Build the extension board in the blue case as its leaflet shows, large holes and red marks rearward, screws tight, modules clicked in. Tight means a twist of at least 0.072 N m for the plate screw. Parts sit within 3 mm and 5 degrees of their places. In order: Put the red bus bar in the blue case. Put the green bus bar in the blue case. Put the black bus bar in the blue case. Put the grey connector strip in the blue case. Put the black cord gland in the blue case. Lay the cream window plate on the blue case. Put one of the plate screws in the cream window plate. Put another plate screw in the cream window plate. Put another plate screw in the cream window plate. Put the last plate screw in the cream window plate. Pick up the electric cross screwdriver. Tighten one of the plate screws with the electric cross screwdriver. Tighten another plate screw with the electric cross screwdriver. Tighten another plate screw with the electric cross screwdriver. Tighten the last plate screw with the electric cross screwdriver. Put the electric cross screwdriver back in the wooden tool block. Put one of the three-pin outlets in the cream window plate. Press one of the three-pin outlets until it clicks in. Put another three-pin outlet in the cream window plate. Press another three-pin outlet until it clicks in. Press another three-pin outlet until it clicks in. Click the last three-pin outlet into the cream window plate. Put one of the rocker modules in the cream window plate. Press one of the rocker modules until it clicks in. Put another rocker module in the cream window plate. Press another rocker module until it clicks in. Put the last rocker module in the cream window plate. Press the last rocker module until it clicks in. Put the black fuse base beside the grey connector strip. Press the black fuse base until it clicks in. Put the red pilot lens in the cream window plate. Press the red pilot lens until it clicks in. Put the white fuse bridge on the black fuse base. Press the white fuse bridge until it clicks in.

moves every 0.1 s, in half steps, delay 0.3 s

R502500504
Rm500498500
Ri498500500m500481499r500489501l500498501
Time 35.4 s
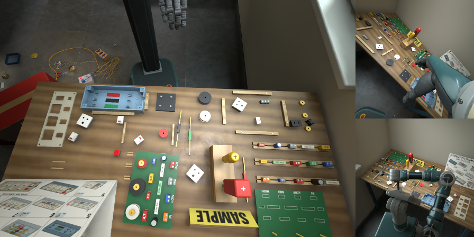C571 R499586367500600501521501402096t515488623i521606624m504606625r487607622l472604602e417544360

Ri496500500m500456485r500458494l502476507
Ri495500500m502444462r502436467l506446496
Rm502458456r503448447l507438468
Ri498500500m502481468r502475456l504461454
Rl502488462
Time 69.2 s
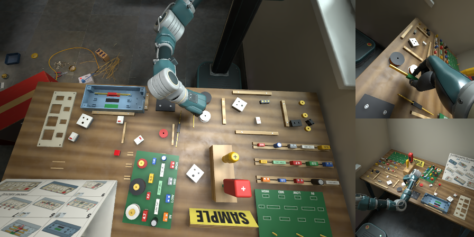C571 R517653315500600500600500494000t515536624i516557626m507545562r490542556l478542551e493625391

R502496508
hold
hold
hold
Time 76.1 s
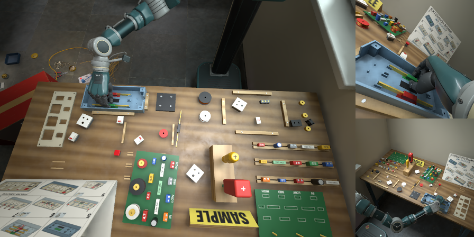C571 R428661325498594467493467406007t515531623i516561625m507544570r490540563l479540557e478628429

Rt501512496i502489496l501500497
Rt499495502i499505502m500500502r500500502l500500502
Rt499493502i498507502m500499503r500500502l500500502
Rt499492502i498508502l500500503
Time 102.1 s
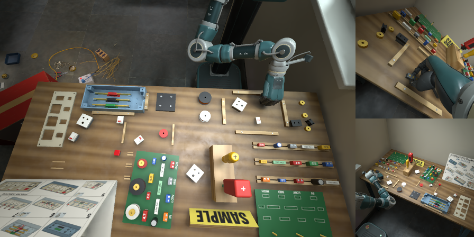C571 R598662331500600500504500400001t515536624i517559626m506544568r490541559l478541554e528649386

R428460492480516506500t503518493m500500497r500501498l500501498e447482507
R409460488474520507500e433482519
R397462488471524506500e426484531
R391462489472524503500t503517494i502483493m500501499r500501499e422482540
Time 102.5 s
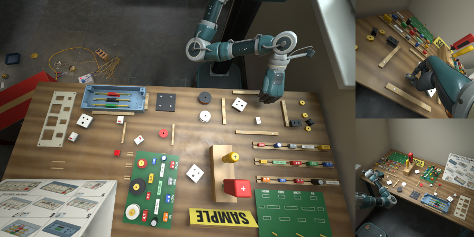C571 R586653329497599489496489401000t515536624i517559626m506544564r490542557l478542551e522646385

R385466491476524501500e416480552
R382472493480522497500e413476563
R379478497485520492500e410472575
R377484500491518487500e411464584
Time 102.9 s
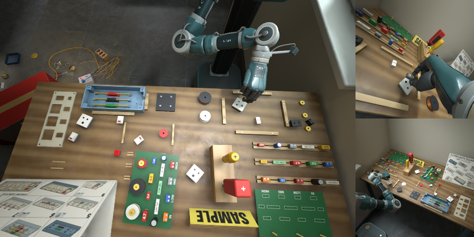C571 R566646326492596473481472406001t516536624i516559625m506545563r490543556l478542551e506642393

R376490503495518482500e413452589
R375494506499516480500
R375496506502516481500
R375496506502516481500
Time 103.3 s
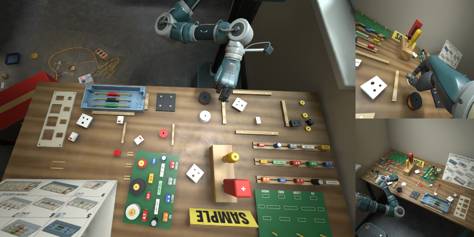C571 R537643325498594467464469412001t516536624i516559625m506545563r490543555l478542551e488634410

R376496508503516480500e439402587
R376496508503516480500e446384579
R380496508503518480500
R385498508506518481500
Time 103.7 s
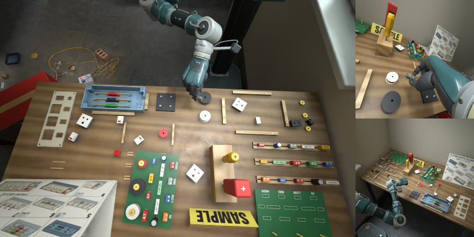C571 R510642327509595469450477417001t516536624i516559625m506545563r490543555l478542551e473618429

R388500506511528483500e482378518
R386506505517540485500e495452503
R393512506520554492500e507562487
R411524510527560495500t501517494
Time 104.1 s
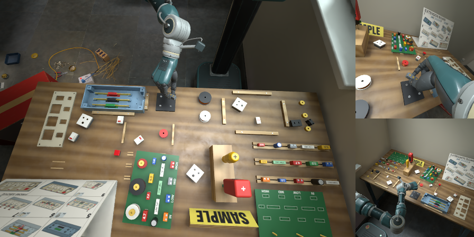C571 R489642328516595472437488423001t516536624i516559625m506545563r490543555l478542551e467592438

R429528507529562499500
R438532507530570505500
R447532507531574511500
R457528504525566514500
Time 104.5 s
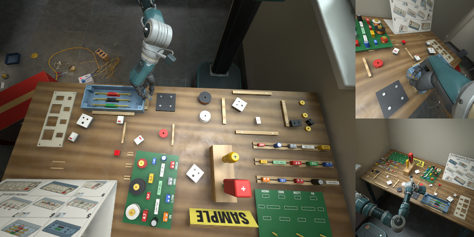C571 R468646329512598482411502455001t516536624i516559625m506545563r490543555l478542551e470607431

R466526504518552513500
R480530506512534510500
R493530504507518505500
R501518502
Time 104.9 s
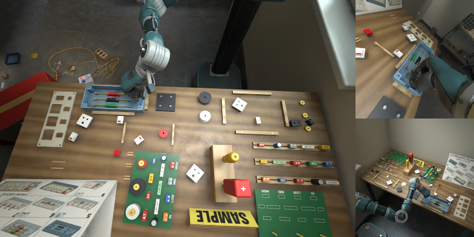C571 R457653330500600496400500499001t516536624i516559625m506545563r490543555l478542551e477619415

hold
R503498501
hold
hold
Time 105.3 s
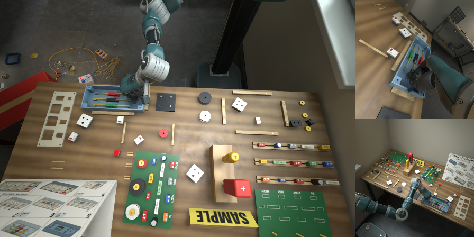C571 R456657331497600500400498508001t516536624i516559625m506545563r490543555l478542551e479621412

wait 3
R505508504501494502500
R505520506502490504500
R503524505
R502520504
R503510501
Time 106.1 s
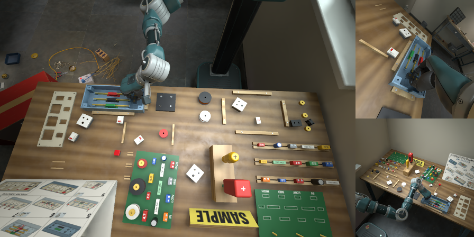C571 R456658331497600500400497505001t516536624i516559625m506545563r490543555l478542551e479622413

hold
hold
hold
hold
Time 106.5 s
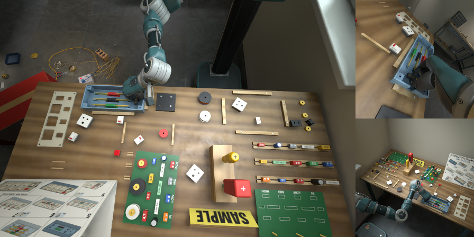C571 R456662331496600500400496503001t516536624i516559625m506545563r490543555l478542551e479622414

R502506504t501521492i504479491r500500501
R504514503t503532484i507468483m500500501l500500501
R504518503t504537480i508463479
R504522503t505538480i507463478
R504522503502498499500t505537480l501500500
Rm500500499r499500499
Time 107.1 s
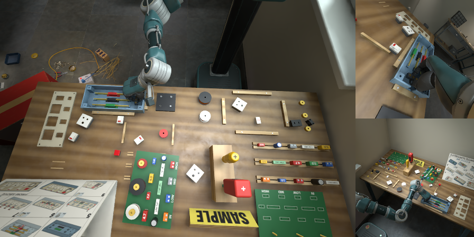C571 R456663331495600500400495503000t515537624i516559625m507545563r490543556l478542551e479623414

hold
hold
R504514503
R504506503502500499500
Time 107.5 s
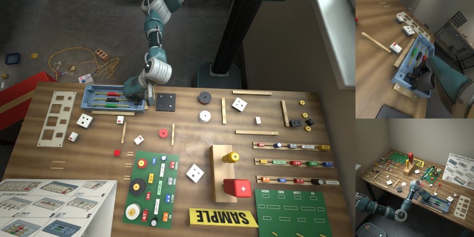C571 R456663331495600499400495502000t515538624i516559625m507545562r490543556l478542551e479623414

R503498501500500500500
R503492501
hold
R502494504
hold
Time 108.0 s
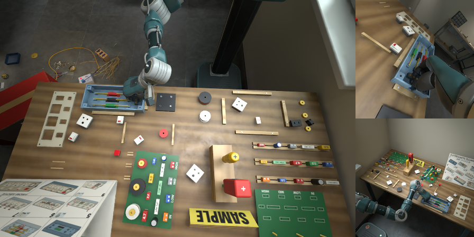C571 R456662331496600500400496502000t515537624i516559625m507545562r489543556l478542551e479623414

hold
hold
hold
hold
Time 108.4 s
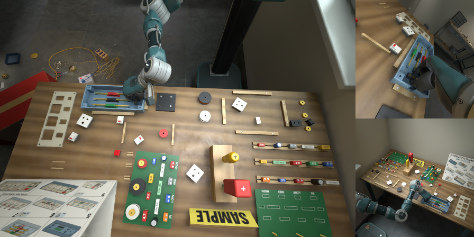C571 R456662331496600500400496502000t515537624i516559625m507545562r489543556l478542551e479623414

R503498501
hold
hold
hold
R501502502
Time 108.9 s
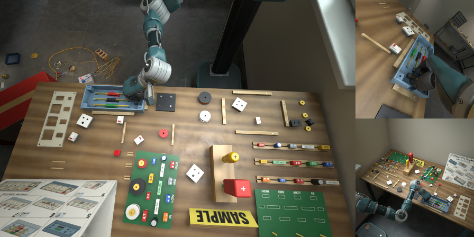C571 R456662331496600500400496502000t515537624i516559625m507545562r489543556l478542551e479623414

R501504502t504529486i506471486
Rt501511497i502490497
Rt500499500i500501500
Rt500499500i500501500
Rt500499500i500502500
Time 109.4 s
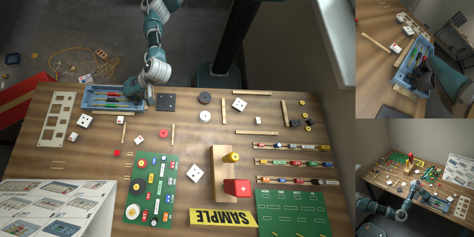C571 R456662331496600500400496502000t515537624i516559625m507545562r489543556l478542551e479623414

Rt500498500i500502500
Rt500497499i500504499
Rt500497499
Ri499501500m500500501r500500501
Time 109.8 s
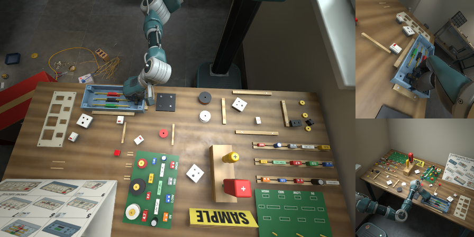C571 R456662331496600500400496502004t515534624i516562626m507545562r489543556l478542551e479623414

Rt500497500i500499500
Rt500497501
Rt499497501
Rt499497501i500499500
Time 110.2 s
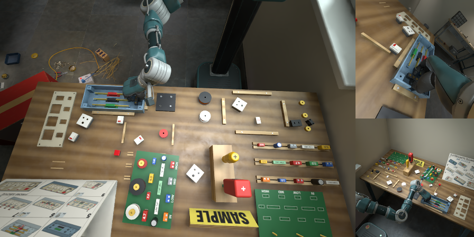C571 R456662331496600500400496503007t515533623i515565625m507545563r490543556l478542551e479623414

Rt499497500
hold
R504496503t498497500
R504482503
R504464503
R502454504498492501500
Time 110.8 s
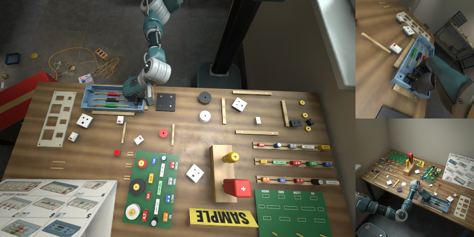C571 R456662331496600500400496503008t516531624i516563625m507545563r490543557l478542551e479623414

R501460502500484500500t500500501m500499511r500498509l501497508
R501474502502472499500t501504501i500497501e482474523
R502488499502462499500t501502500i500499500e479472533
R501496502500456500500t501510497i501491497m500500502r500500502l500500501e478472540
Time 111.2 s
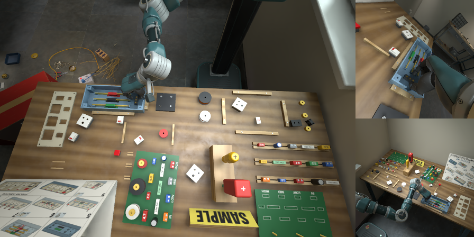C571 R456655331496600499400496497010t514529624i516563625m507544565r490542558l479541553e477620415

R501498502500454500500t500502500i500498500m500500501r500500501l500500501
R501496502502454499500t501508498i501493498m500500499r500500499l500500499
R501498502502454499500t501513496i502487496m500500497r500500497l500501498
R501496502500454500500t500498501i500502501m499500500r500500501l500501500
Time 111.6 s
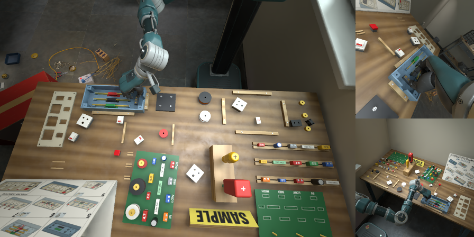C571 R456654331496600499405496468000t515536623i516557624m507543574r490541566l479539559e473614423

R501496502500454500500l500500501
R501496502502454499500i499508502r500500502
R501498502501454497500m500500501
R501498502499454498500
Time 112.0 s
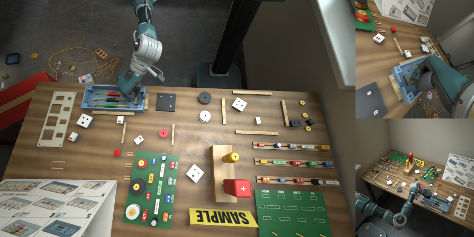C571 R456654331497600500424498435000t515535624i516558625m506543574r490540566l478539559e469606430

R501498502499456498500
R501496502500456500500
R500498500500454500500
R501498502499454498500
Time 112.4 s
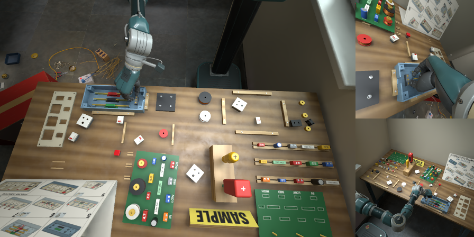C571 R456654331498600500446499416003t515534625i516560625m506544574r490540566l478539559e468597435

R503500501501454497500
R501502502500456500500
R503508501500462500500
R502518504500476500500
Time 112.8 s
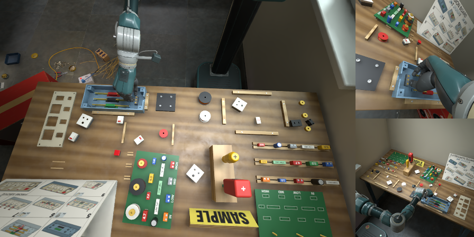C571 R456654331500600500480500402003t515534625i516560625m506544574r490540566l478539559e467593437

R504528503
R504522503500498500500
R503510501
R504508503
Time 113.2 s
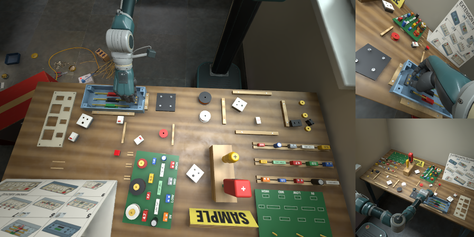C571 R456657331500600500495500400003t515534625i516560625m506544574r490540566l478539559e467597436

R505518504
R505524506
R504532507
R503534505
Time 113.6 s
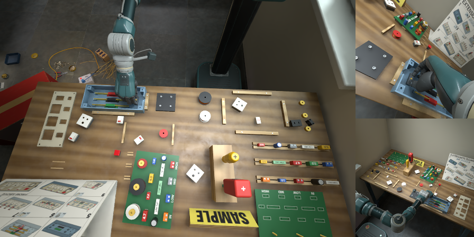C571 R456659331500600499495499400003t515534625i516560625m506544574r490540566l478539559e468598436

Ri499500500
Rt500498500
Ri499499500
hold
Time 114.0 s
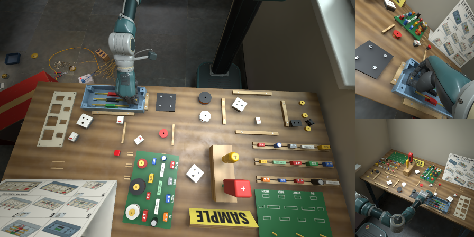C571 R456659331500600499495499400003t515535624i516561625m506544574r490540566l478539559e468598436

hold
R503520505t501504499i501495499m500500499r500500499l501500499
R502508504t502510498i502491497m500500497r500500497l501500497
R501496502t502512497i502488496
R502486504t501509497
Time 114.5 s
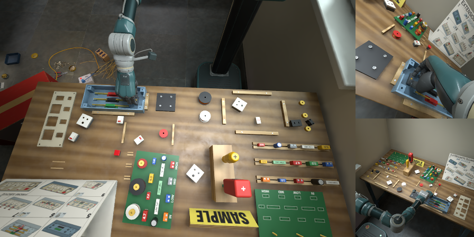C571 R456659331500600498495498400003t514534624i516560625m506543574r490540566l478539559e468598436

R504480503t500497500i500502500l501500500
Rt499483502i498516502m500500502r500500502l500500502
Rt499475503i498524503
Rt499477502i498522502m500500502r500500502
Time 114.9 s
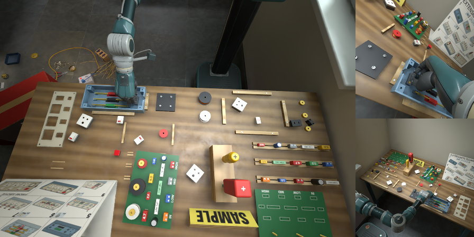C571 R456658331500600500495500400000t516542622i517553623m506543571r490540563l479539557e467597436

Rm500500501r500500501l500500502
Rt500495500m500500501r500500501l500500501
hold
hold
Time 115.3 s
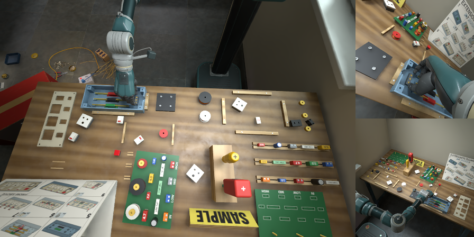C571 R456657331500600500495500400027t515518625i515576626m506543573r490540565l479539559e467597436

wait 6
R504508503502500499500
R504518503
R504524503
R504520503501500502500
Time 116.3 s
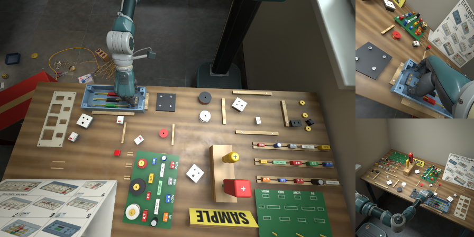C571 R456658331500600500495500400031t515515625i515579625m506543574r490540566l478539560e468597436

R504512503
hold
hold
R501498502t500505500i500497500
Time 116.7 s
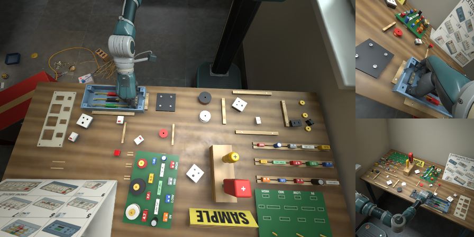C571 R456662331500600501495501400031t515515625i515579625m506543574r490540566l478539560e468600435

Rt500507500i500495500
Ri500495500
Rt500505500i500494500
Rt500501500i500494500
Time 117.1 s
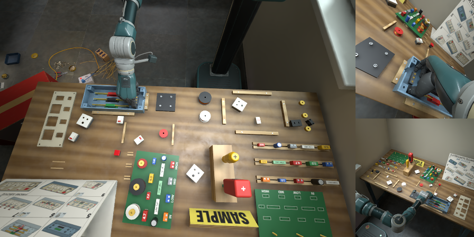C571 R456662331500600501495501400026t515519625i515576626m506543574r490540566l478539559e468600435

Ri500498500
Rt501507498i501492498m500500499r500500499l501500499
Rt501515497i502487497m500500497r500500497l501500497
Rt501518496i502483496
Rm500500497r500500497
Rt501518496i502483496m500500497r500500497l501500497
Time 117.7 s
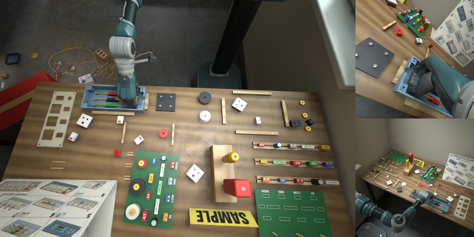C571 R456663331500600501495501400021t515522624i515572625m506543573r490540565l479539558e468600435

Rm500500497
Rm500500497r500500497
Rm500500497r500501497l500500498
hold
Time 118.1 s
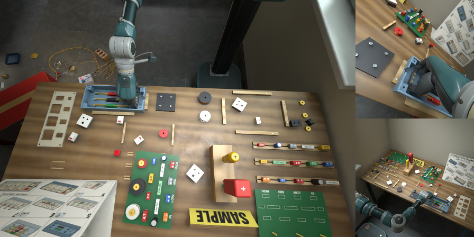C571 R456663331500600501495501400020t515523624i515572625m506544569r490540561l479539555e468600435

Rm500500497r500501497l500501498
R504496503
hold
Rt502517496i502482496m500501498r500501499l500501499
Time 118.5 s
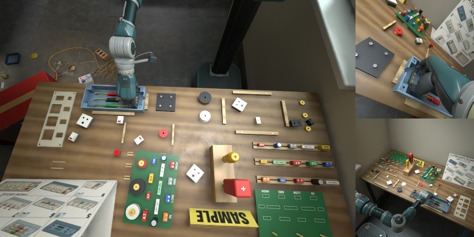C571 R456662331500600501495501400020t515523624i515572625m506544566r490541558l479539553e468600435

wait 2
R504492503r499501499l500501499
R504488503
hold
R504492503
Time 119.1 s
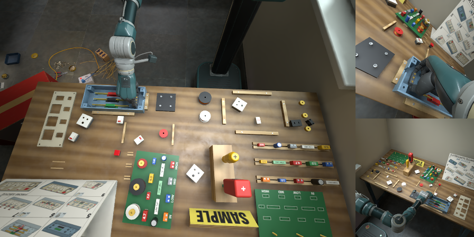C571 R456662331500600501495501400021t515523624i515572625m506545563r490542557l478541551e468600435

hold
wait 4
R503500501
R503504501t502513497i502486497
Rt501505499i501496499
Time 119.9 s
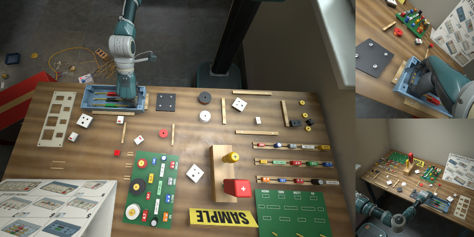C571 R456661331500600501495501400021t515523624i515572625m506545563r490542556l478542551e468599435

Rt500499500i500501500
Rt500499500i500502500
Rt500498500i500502500
R502498504t500498500i500502500
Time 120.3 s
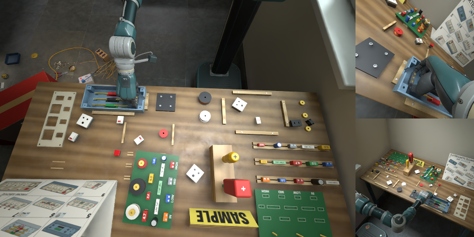C571 R456662331500600501495501400022t515522624i515573625m506545563r490542556l478542551e468600435

Rt500494500i500505500m500500502r500499501l500499501
Ri500504500m500499506r501497503l501497503
Rr500498506l500499504
Rm500500506l500499503
